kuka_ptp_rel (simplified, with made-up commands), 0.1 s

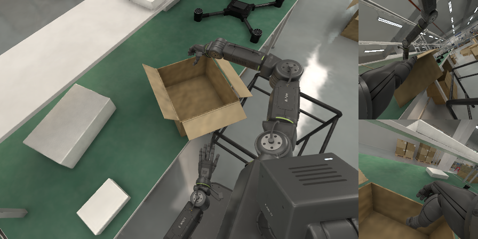R joints 61 89 -66 83 72 -37 54, 530 -606 244, 37 19 -91, 70 -70 14, 53, tips 12 7 104, 17 72 105, 3 73 105, -10 73 102, -23 75 91. L joints 36 20 -99 116 -34 -24 82, 227 -195 93, 0 -71 -71, -34 67 -67, 25, tips 47 -87 62, 23 -121 81, 3 -129 85, -15 -122 82, -34 -105 70. Torso joints 680. Camera 229 63 979, 24 -39 -89, -89 -46 -4

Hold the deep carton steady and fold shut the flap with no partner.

R: PTP_REL {A1 0.46, A2 -1.93, A3 0.80, A4 -4.61, A5 2.19, A6 -0.24, A7 -4.78}
R: GRIP(53.4)
L: PTP_REL {A1 0.33, A2 -2.13, A3 -0.81, A4 -1.91, A5 0.40, A6 -0.19, A7 -1.21}
L: GRIP(25.4)
